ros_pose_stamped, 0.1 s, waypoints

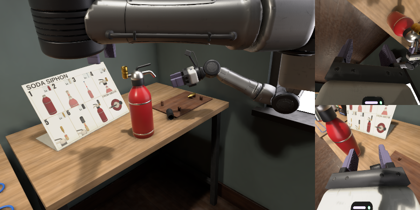R 576 -70 197, 72 65 -24, 67 -74 1, 54. L 539 308 388, 0 0 -100, 32 -95 0, 70. Base. Camera -56 693 518, 64 -65 -40, -73 -67 -8
right_pose: {position: {x: 0.5760, y: -0.0698, z: 0.1974}, orientation: {x: -0.733, y: -0.287, z: -0.577, w: 0.218}}
right_gripper: {position: 0.0544}
left_pose: {position: {x: 0.5388, y: 0.3084, z: 0.3884}, orientation: {x: 0.987, y: 0.162, z: 0.001, w: 0.001}}
left_gripper: {position: 0.0704}
base: {forward: 0.0000, left: 0.0000, turn_left: 0.000}

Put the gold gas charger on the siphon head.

right_pose: {position: {x: 0.5813, y: -0.0722, z: 0.1918}, orientation: {x: -0.739, y: -0.299, z: -0.568, w: 0.203}}
left_pose: {position: {x: 0.5391, y: 0.3079, z: 0.3885}, orientation: {x: 0.987, y: 0.162, z: 0.002, w: 0.000}}
base: {forward: -0.0002, left: -0.0001, turn_left: -0.001}
